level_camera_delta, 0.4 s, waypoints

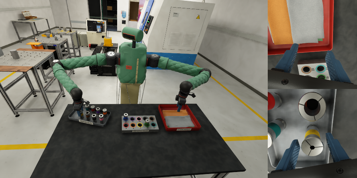R -406 825 806, 0 100 1, 2 1 -100, 54. L 420 690 786, 0 100 -1, -22 0 -98, 56. Base. Camera 1747, 4 56 83, 100 -7 0

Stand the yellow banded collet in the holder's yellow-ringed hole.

R501501500 L500500500 B500500500
